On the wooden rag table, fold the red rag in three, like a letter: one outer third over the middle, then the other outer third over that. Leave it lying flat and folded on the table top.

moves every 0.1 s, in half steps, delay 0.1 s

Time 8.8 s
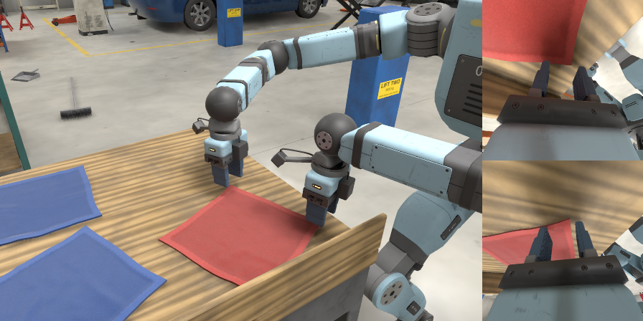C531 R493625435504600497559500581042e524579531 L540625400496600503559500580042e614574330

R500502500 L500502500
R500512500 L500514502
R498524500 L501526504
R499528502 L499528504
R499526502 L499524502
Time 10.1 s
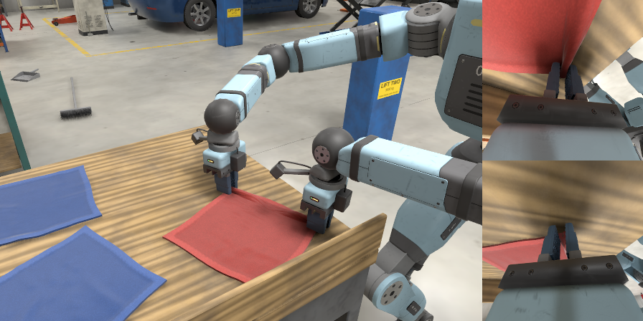C531 R492632434504600497559500580012e524581529 L539632400495600503559500581012e614577331

R492502492500500500494 L493502489500500500494
R492502492 L493504489
hold
hold
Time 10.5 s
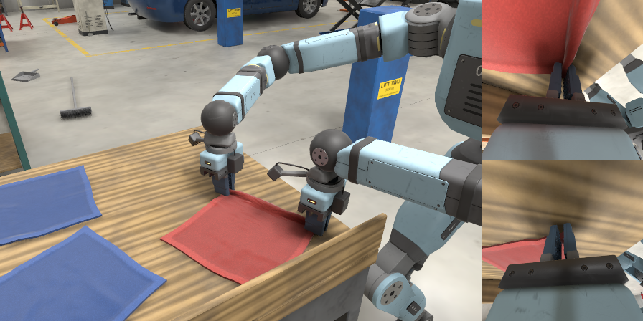C531 R490632432504600497559500580009e524582527 L538632398495600503559501580008e615577330

hold
R503496514 L503496514
R508488531 L508488531
R511488553 L511488553
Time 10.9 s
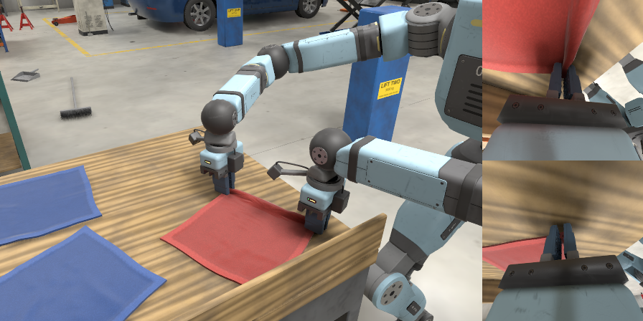C531 R491631435504600497559500580009e524581530 L539631401495600503559500581008e614576332

R514492564 L514492564
R516494556 L516496554
R515494535 L513494536
R505488511 L505488511
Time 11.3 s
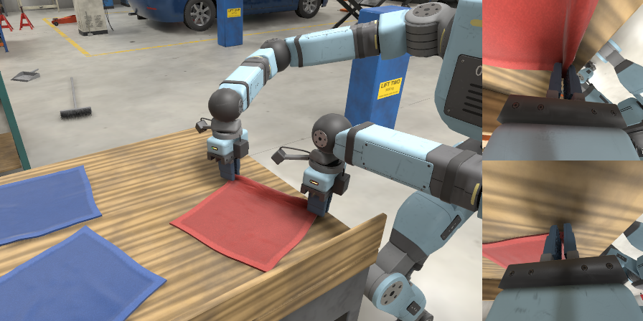C531 R494629446504600497559500580009e527579541 L542629412495600503559501581008e611576337

R494480491 L494478493
R482470476 L482470476
R475466465 L474466463
R468474456 L468474454
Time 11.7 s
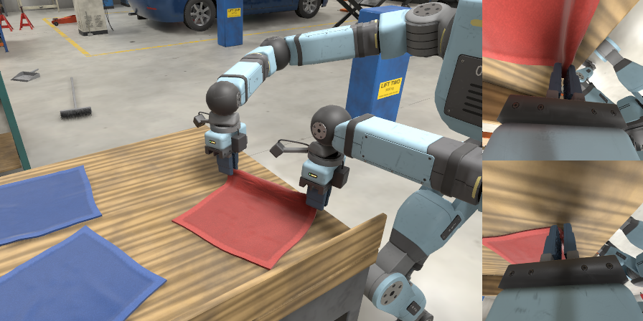C531 R491623442504600497560500580009e525577537 L539623408495600503559500580008e611573335

R467488453 L465490451
R469506458 L466508455
R473522466 L472520464
R482532478 L484530477500500500500
